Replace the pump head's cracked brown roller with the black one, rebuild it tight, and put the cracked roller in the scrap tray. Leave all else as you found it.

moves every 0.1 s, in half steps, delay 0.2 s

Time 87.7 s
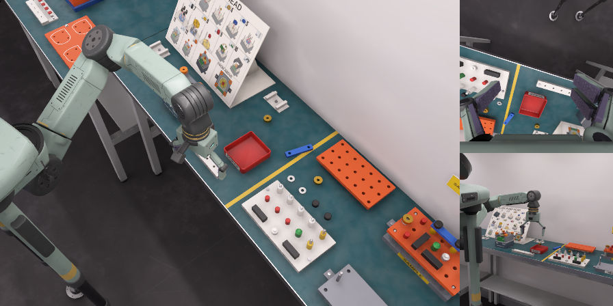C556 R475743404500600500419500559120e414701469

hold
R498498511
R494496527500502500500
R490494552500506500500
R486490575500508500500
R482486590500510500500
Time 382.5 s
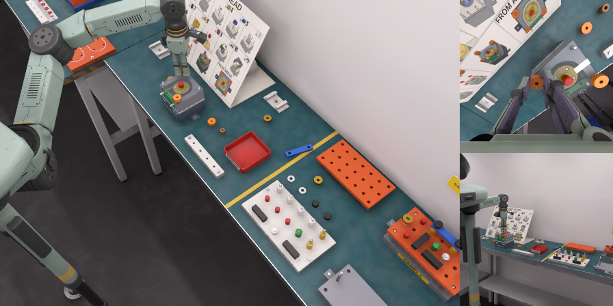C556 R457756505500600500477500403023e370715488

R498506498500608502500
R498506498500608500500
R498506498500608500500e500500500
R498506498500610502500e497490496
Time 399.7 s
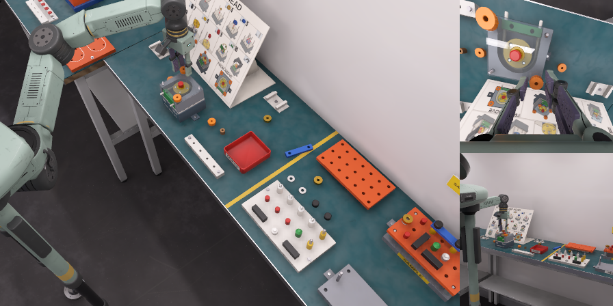C556 R457756505500600500420500560032e370715488

R500500500500392500500
R500500502500394500500
R500498500500392500500
R500500500500394500500e496474490
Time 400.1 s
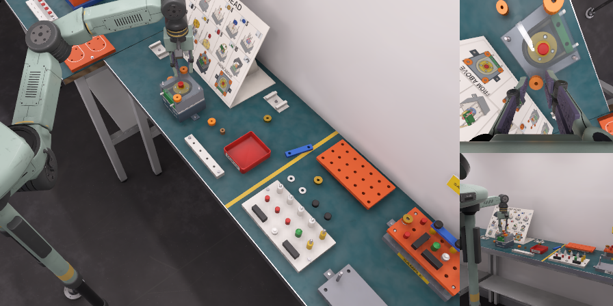C556 R457757505500600500401500483032e370711487

R500500500500394500500
R498500500500394500500
R498500500500392500500e498500500
R500500500500394500500
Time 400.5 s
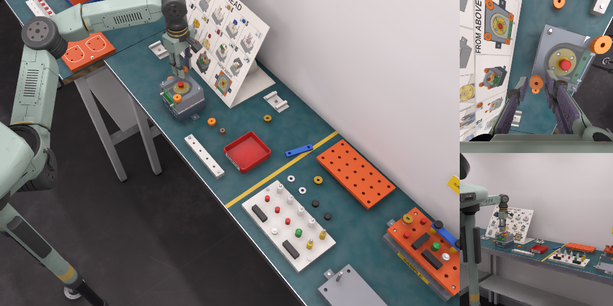C556 R457756505500600500445500416032e369706485

R502500500500392500500e500496498
R500498500500392500500e500504502
R500500500500394500500
R500502500500392500500e500504502
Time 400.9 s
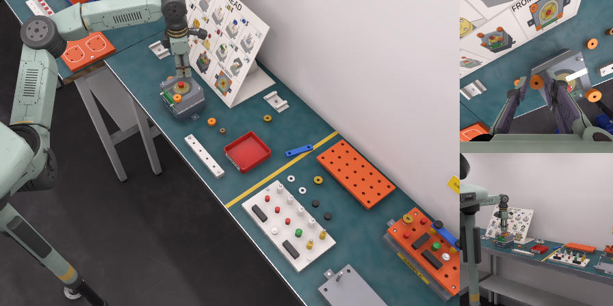C556 R457756505500600500523500403032e369705485

R500500500500394500500e500506502
R500500500500394500500
R500500500500394502500e502504502
R500498500500394500500
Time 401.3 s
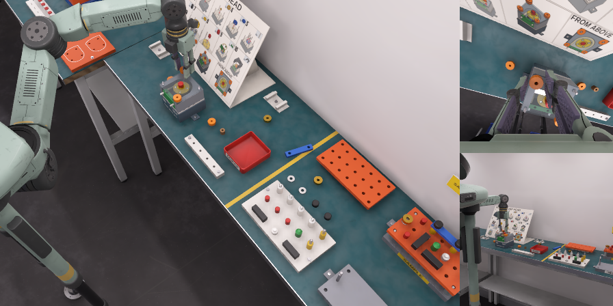C556 R457757505500600499587500451033e369706485

R500500502500390500500e499490496
R498500500500390502500e502504502
R500500498500394500500
R500502500500394500500e500496498
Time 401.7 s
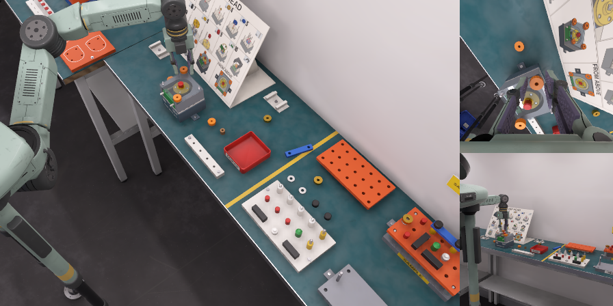C556 R456756505500600500595500530032e369704484

R500498500500394500500e500506502
R502500500500400500500
R500500500500436500500
hold
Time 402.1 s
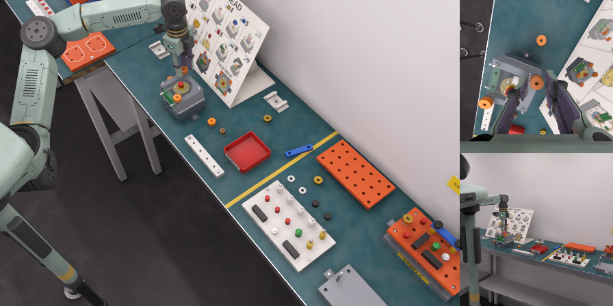C556 R457756505500600500545500589032e369705485

hold
hold
R500502500500500500482
hold
hold
